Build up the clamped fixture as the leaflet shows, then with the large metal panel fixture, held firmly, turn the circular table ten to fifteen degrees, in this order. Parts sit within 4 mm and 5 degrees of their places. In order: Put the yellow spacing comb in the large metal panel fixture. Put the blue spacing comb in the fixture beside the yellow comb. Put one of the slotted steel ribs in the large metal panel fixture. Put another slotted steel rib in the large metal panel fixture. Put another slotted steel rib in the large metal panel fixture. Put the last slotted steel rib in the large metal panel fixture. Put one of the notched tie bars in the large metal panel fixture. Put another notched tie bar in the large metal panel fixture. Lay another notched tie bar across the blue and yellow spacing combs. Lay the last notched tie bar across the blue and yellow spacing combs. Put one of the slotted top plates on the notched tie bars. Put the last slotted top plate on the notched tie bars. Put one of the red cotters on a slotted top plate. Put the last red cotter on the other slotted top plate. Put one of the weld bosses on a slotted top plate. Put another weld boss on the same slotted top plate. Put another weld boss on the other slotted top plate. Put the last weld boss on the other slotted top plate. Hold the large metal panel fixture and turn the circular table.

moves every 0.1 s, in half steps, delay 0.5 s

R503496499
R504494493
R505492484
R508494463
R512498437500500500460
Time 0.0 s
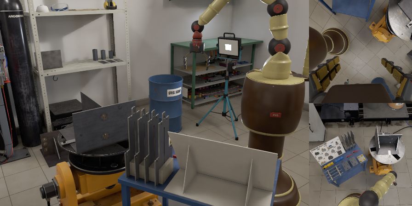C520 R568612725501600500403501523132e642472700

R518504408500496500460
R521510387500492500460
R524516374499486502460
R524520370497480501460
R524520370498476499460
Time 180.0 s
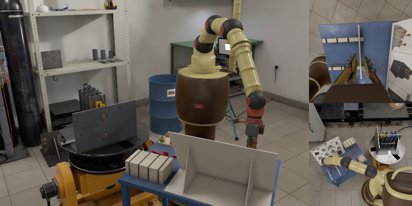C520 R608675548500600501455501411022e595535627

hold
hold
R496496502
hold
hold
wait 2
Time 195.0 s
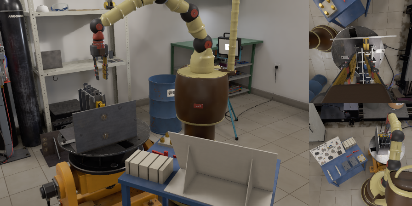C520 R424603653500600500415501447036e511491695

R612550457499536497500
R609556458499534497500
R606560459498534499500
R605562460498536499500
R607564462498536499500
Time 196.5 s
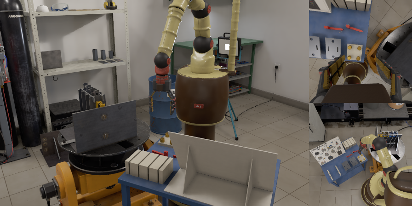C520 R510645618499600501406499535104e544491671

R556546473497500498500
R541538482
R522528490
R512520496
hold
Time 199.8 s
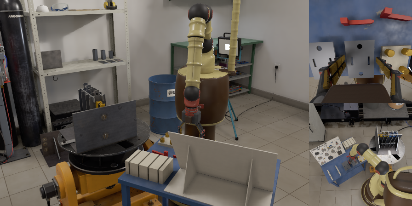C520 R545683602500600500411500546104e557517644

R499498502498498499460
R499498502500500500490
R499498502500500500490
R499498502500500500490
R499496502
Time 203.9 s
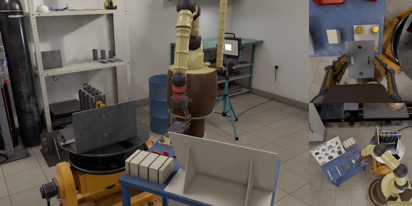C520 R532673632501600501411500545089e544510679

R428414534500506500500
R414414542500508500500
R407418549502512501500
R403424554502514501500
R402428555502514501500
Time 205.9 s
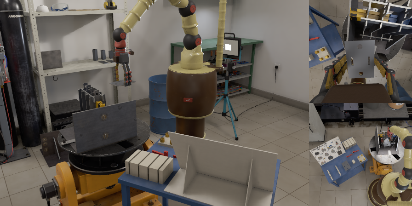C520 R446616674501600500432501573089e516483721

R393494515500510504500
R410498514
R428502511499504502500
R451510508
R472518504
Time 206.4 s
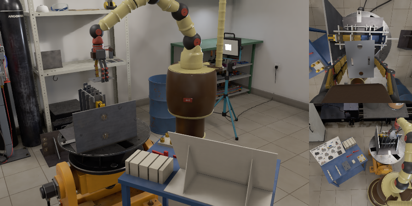C520 R413612680502600500442501581089e498492722

R489518503
R499512502
R503504502
hold
hold
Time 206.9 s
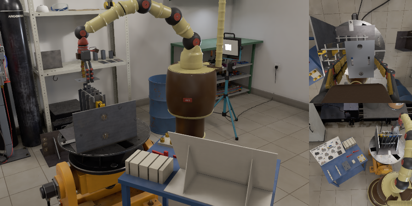C520 R393615683502600500445501584089e483506722

hold
hold
hold
R506492501
hold
hold
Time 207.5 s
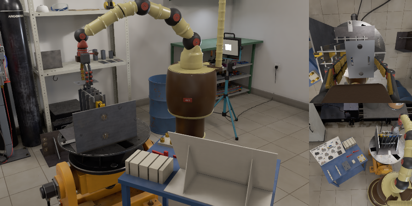C520 R392619683501600500445501584089e481508721

R503492502
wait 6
R502496504
R502500504499500502500
R502502504
R502502504
R504504505500502500500
R503506502
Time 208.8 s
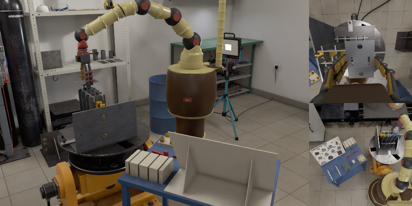C520 R392618683501600500445501584089e482508721

R503504502
R503504502
R503504502
R503506502
R502506501
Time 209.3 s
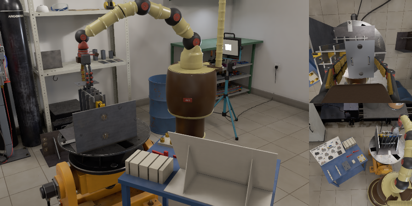C520 R392621684500600500446501584089e482508721

R502506501
R502504501
R503504502
R503504502
R503506502
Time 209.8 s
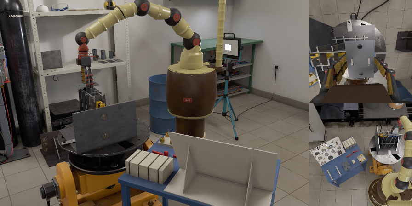C520 R392624684501600500446501584089e481510721

R502506501
R502506501
R503504502
R503500502
R502496501
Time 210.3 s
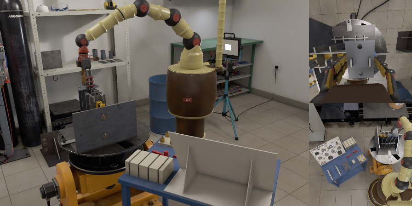C520 R392627684500600500446501584089e480511721

hold
hold
hold
R503498502500500500515
hold
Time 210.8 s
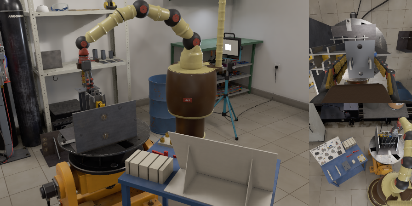C520 R392629684501600500446501584089e479513721

hold
hold
hold
R502496501
hold
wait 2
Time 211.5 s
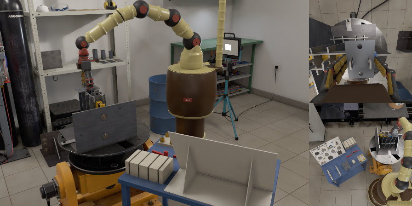C520 R392630684501600500446501584093e479513720

R503484502
R504470500
R510444499
R522428494
R549418480499498502500
R576420466
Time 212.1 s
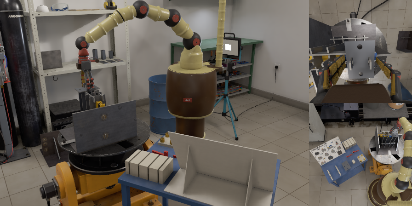C520 R392630684501600500446501584104e479513720

R600432453500496500500
R613448447501494498500
R623474443501492498500
R624494441501492498500
R623512443499490497500
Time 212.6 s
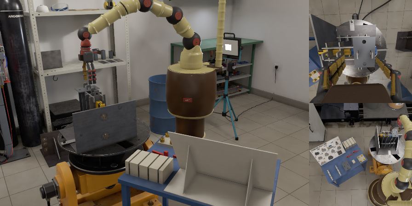C520 R399614680500600499445501584104e485504721

R623520443499488497500
R623528443499488497500
R621534442499488497500
R620540444499488497500
R619542445499488497500
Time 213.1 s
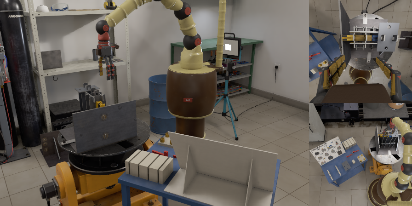C520 R428606665499600500440499580104e505488718

R618544447498488499500
R616546446498488499500
R617546444498488499500
R616548443498488499500
R616550443498486499500
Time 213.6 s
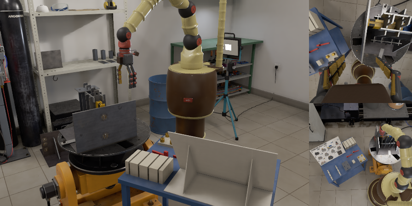C520 R460616650500600500432500573104e519485712

R616550443499486497500
R613548444499488497500
R613550444498488499500
R614550442497488498500
R614552442497488498500
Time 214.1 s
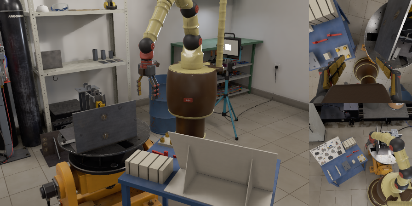C520 R490629635499600500424499566104e530487702

R610552440498488499500
R610552440498488499500
R609552439497488498500
R609554439497490498500
R606554440499492497500
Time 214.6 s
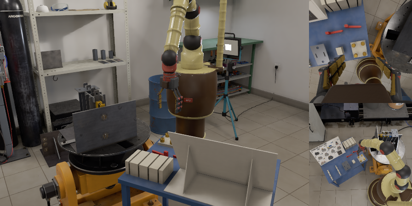C520 R520642619500600501418499557104e541494689

R603554441499492497500
R594552444
R583548452
R565540462497498498500
R550534471
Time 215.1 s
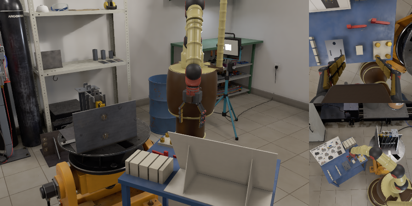C520 R548657603499600501412499548104e555507674

R529524482
R515516490
hold
hold
R499496502
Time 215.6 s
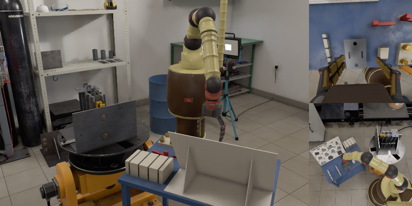C520 R570670590499600501411499545104e568522663

hold
hold
hold
R496496502
R493496503
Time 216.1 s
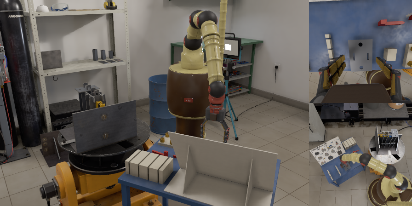C520 R573674588500600500411500545104e570527661

hold
hold
hold
hold
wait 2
R499506502
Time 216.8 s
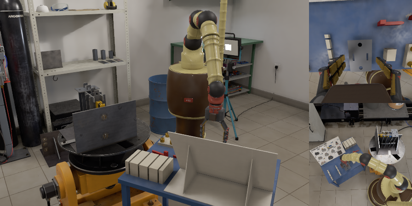C520 R573674588500600500411500545104e570527661

R499518502500502500500
R499530502
R498534499
R500528500
R498518503
hold
R498498503
hold
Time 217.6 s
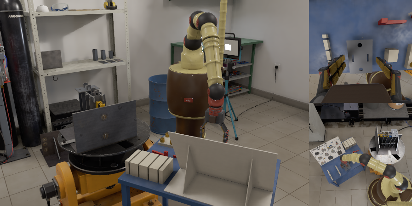C520 R573678588500600501411500546104e570530659

R499498502500500500460
R499496502500500500460
R499496502500500500460
hold
R499496502498500499460
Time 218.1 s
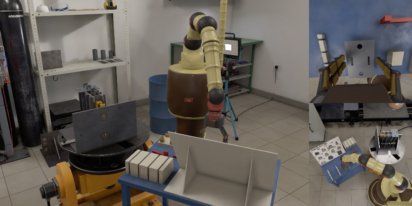C520 R573683588500600500411500546104e570534658

R499496502498500499460
R499496502500500500490
R499496502500500500490
R499496502500500500490
hold
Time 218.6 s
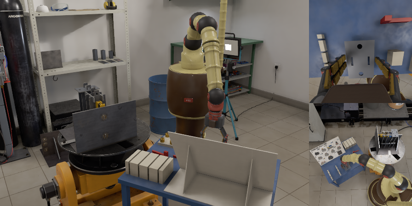C520 R573683588500600500411500546095e570534658

R499494502
R499486502
R499476502
R499468502
R501468503
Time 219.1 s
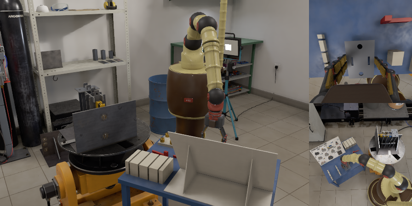C520 R573683588500600500411500546089e570534658

R501478503
R499488502
hold
hold
R499480502
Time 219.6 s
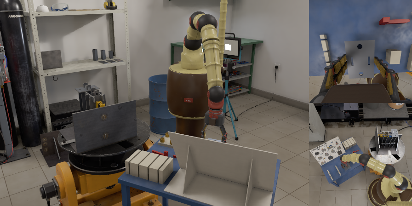C520 R573680588500600500411500546089e570531659

R499466502
R499446502
R498434503
R496422502
R491414504
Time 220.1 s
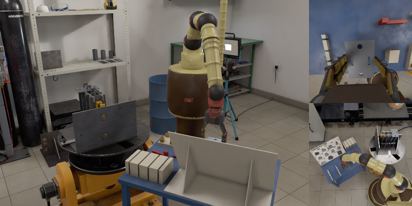C520 R573678588500600500411500546089e570530659

R475400511501502498500
R454390519501504498500
R429392530500506500500
R410402537502508501500
R396418541502510501500
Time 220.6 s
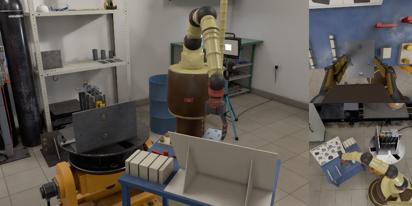C520 R572663588500600500411500546089e569521663

R388430543502512501500
R383440544502512501500
R380444545502512501500
R377450545502512501500
R377452545502514501500
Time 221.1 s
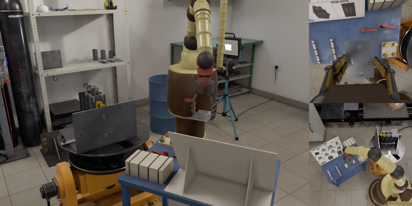C520 R557638594501600499413501550089e562502675

R374454546502514501500
R376454544501512503500
R374458543501512503500
R373464545502512501500
R371468544502512501500
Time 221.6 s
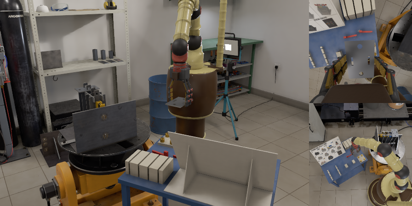C520 R526624605501600499419501559089e548491687

R372472547499512502500
R372476549499512502500
R375482553501512503500
R377486554502514501500
R378488555501514503500
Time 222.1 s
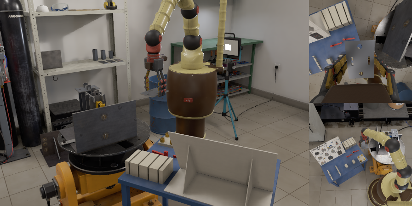C520 R494614617501600500427501568089e535487695

R379492558501512503500
R381496562501512503500
R381498562501512503500
R383498563501510503500
R390502560499508502500
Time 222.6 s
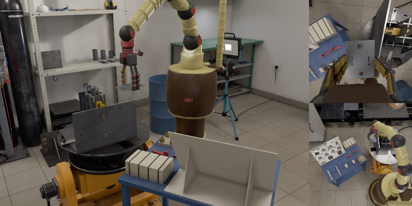C520 R461610630502600499435502576089e521489701

R399504556499506502500
R416506547
R432508539501502503500
R457512525
R475518515
